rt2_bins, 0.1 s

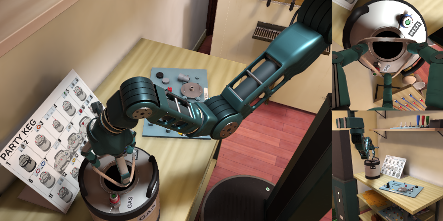R 517 310 1093, 0 0 -100, -99 -16 0, 83, tips 0 -50 152, 43 25 152, -43 25 153. Base. Camera 321 665 1705, 14 -67 -73, -98 -20 0

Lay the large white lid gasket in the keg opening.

0 129 128 125 128 128 128 105 128 128 128 128 128 128 128 128 128 128 128 128
